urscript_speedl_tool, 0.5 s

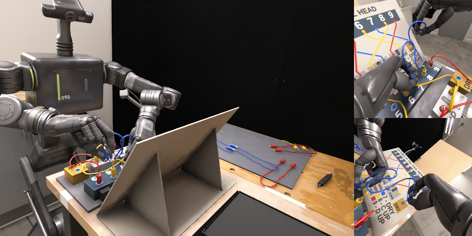R -152 255 465, 65 74 -15, 76 -64 13, 6, tips 15 35 124, 25 55 126, 7 57 125, -10 43 56, -22 42 51. L -127 344 595, -41 89 -21, -36 6 93, 5, tips 16 -38 124, 23 -57 125, 6 -59 125, -10 -43 56, -22 -42 51. Base. Camera 1292, 3 32 95, 100 -8 0

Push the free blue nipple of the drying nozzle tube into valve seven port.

speedl(in_tool([0.000, 0.000, 0.000, 0.00, 0.00, 0.00]), a=5) # right
rq_move(255) # right
set_thumb([0.000, 0.000, 0.000]) # right
set_index([0.000, 0.000, 0.000]) # right
set_middle([0.000, 0.000, 0.000]) # right
set_ring([0.000, 0.000, 0.000]) # right
set_little([0.000, 0.000, 0.000]) # right
speedl(in_tool([-0.007, 0.006, 0.023, 0.18, -0.12, 0.02]), a=5) # left
rq_move(255) # left
set_thumb([0.000, 0.000, 0.000]) # left
set_index([0.000, 0.000, 0.000]) # left
set_middle([0.000, 0.000, 0.000]) # left
set_ring([0.000, 0.000, 0.000]) # left
set_little([0.000, 0.000, 0.000]) # left
set_base([0.000, 0.000, 0.000])
